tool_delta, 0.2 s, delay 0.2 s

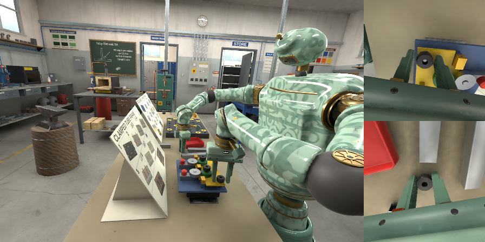R 20 408 857, 0 100 0, 33 0 -95, 26. L 148 331 488, 0 100 -1, -100 0 6, 36. Base. Camera 1264, 1 27 96, 100 -5 0

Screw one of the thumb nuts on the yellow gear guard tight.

R501510469500500476474 L502500473500500500497 B500500500
